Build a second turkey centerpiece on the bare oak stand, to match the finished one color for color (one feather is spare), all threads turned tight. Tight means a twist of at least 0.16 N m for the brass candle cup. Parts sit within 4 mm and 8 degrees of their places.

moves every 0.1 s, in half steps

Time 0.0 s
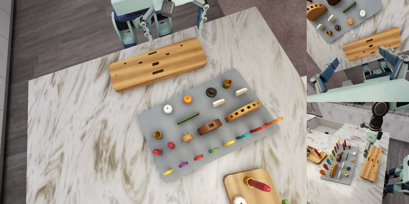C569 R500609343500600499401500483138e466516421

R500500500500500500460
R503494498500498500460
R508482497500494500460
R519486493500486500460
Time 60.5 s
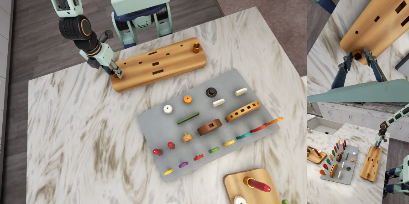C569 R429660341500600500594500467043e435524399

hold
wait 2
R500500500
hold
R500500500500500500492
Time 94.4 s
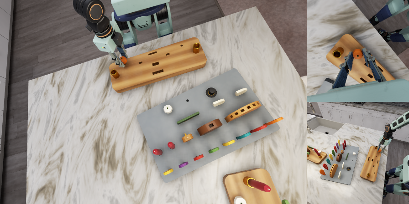C569 R438658356500600500527500596035e473523404

R500510500
R500512500
R500516500
R501518497
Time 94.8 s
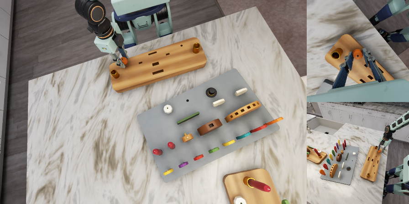C569 R438660356500600500527500596035e473524402

R499512498
R499508498
R501506497
hold
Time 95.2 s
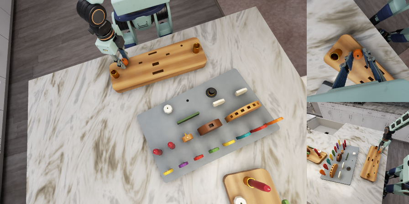C569 R438662356500600500527500596035e473525401

hold
R499500498500500500500
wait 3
R500500500500500500500
hold
hold
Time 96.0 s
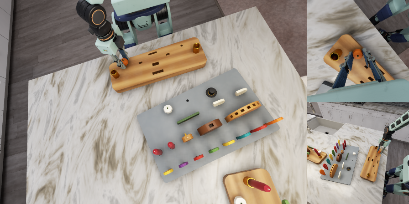C569 R438662356500600500527500596035e473525401

hold
R500500500500500500511
hold
hold
hold
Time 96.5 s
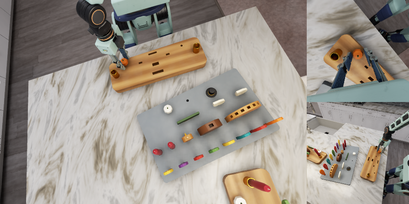C569 R438662356500600500527500596046e473525401

R500498500
R502486499
R504470495498498501500
R512448485498494501500
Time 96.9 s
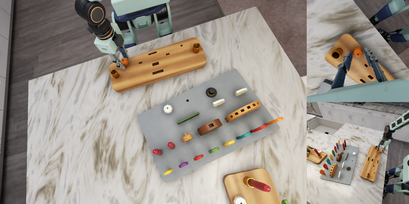C569 R439658356500600500526500596046e473523404

R524436474500490500500
R538436455500486500500
R550448441500480500504
R560466430502476499500
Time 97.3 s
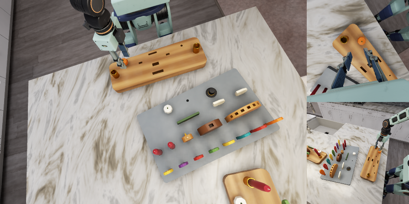C569 R446645347500600499516501599047e474521410

R564482425502474499500
R566494421500472500500
R569502422500472500500
R569506422499472498500
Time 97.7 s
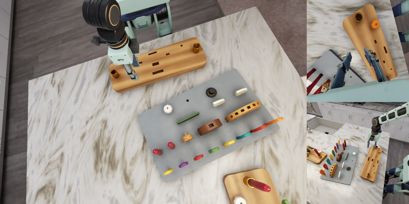C569 R460643330500600500496500600050e481527402

R566510421499472498500
R566512424497474499500
R567514423497474499500e530548453
R566518424499474498500
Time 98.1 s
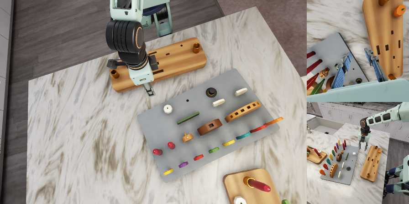C569 R475645314499600500476500597050e488537391

R563524428499474498500
R553530437497478499500
R540534451497482499500
R524530471
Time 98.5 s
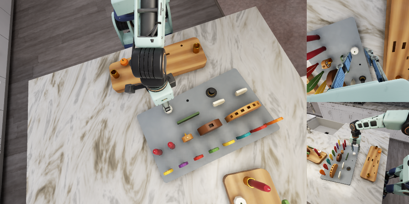C569 R487652300499600501460499592050e491548381

R510524486497496499500
R501512494
R500504500499500498500
R500500500
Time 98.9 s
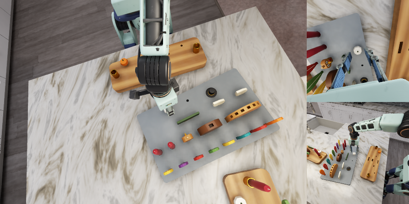C569 R488655298500600500458500591050e491551379

hold
R500502500
R499512498
R501522497
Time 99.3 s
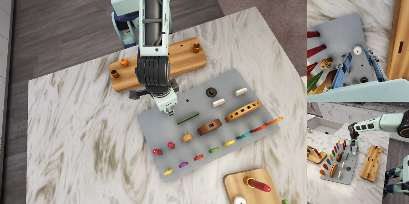C569 R488656298500600500458500591050e491551379

R501536497
R500544500
R501538502
R500524500
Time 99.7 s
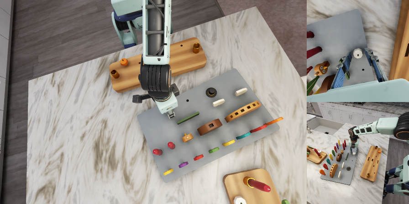C569 R488664298500600500458500591050e492555377

R500512500
hold
hold
R500498500497500499478
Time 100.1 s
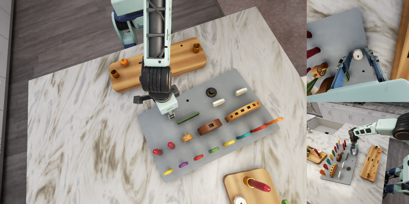C569 R488665298500600500458500591050e492555376

hold
R501500502500500500500
hold
hold
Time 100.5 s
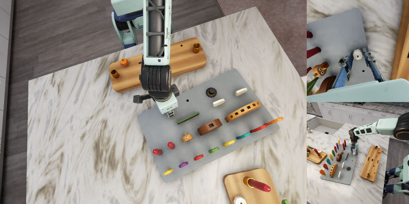C569 R488665298500600499458501591036e492555376

hold
hold
R500500500500500500490
hold
hold
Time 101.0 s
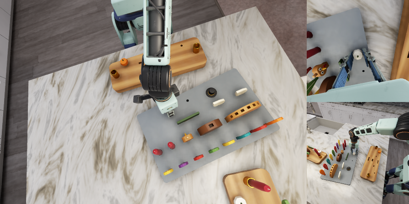C569 R488665298500600499458501591035e492555377

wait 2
R500494500
R500486500
R500476500
R501470502
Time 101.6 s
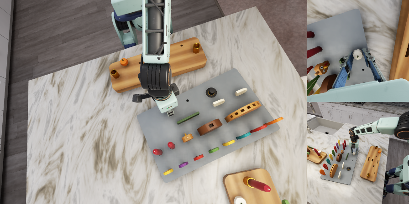C569 R488662298500600499458501591035e492553377

R503464517
R507458538500502500500
R514462564500504500500e513452555
R519470584503506501500
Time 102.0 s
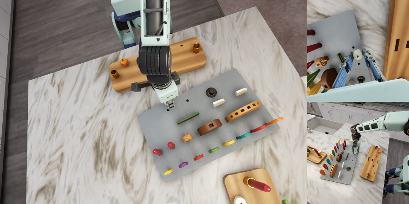C569 R490654306501600498460502591035e493545386

R520478593503508501500
R520482593503506501500
R521486598503506501500
R521490598501506502500
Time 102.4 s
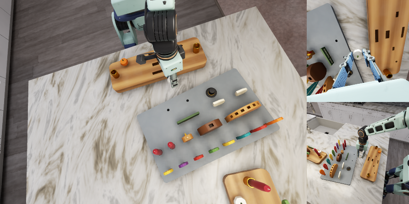C569 R495650327501600499464501593035e493533402

R521492595501508502500
R521492595503508501500
R521494598503506501500
R522496599503506501500
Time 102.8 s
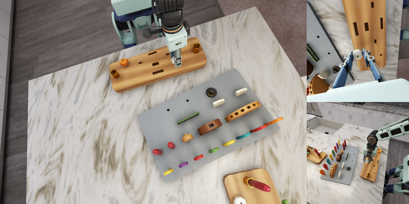C569 R499649348501600499469501595035e489525417

R522500597503506501500e480474562
R521504595503506501500
R518512583501506502500
R513518567
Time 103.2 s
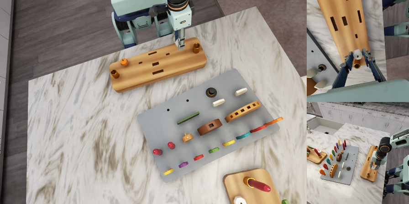C569 R504650367500600499474501596035e484520429

R510522543502502499500
R507520522502502499500
R501512506
hold
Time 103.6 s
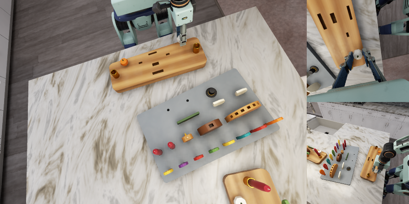C569 R505654374500600500475500597035e485520430

hold
hold
R500500500
R501504502
